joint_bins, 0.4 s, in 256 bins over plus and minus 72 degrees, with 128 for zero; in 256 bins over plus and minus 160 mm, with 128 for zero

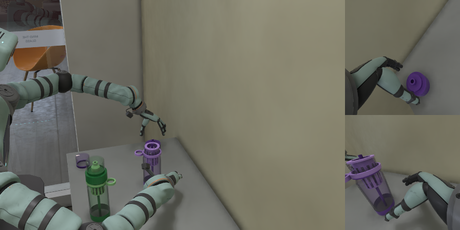R joints 62 49 -57 86 -87 29 -154, 590 -46 877, -18 81 -56, 98 22 0, 81, tips 13 -10 103, 18 89 104, 3 90 105. L joints 74 66 -67 83 85 -56 44, 646 292 874, -1 0 -100, -98 19 1, 81, tips 13 8 104, 18 -87 105, 3 -88 105. Torso joints 198. Base. Camera 302 -1028 1606, 28 86 -43, 95 -31 1

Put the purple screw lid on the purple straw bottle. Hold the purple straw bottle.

128 127 128 128 127 127 129 255 128 128 128 128 128 128 128 128 128 127 127 128 128 127 129 129 255 128 128 128 128 128 128 128 128 128 128 128 128 128
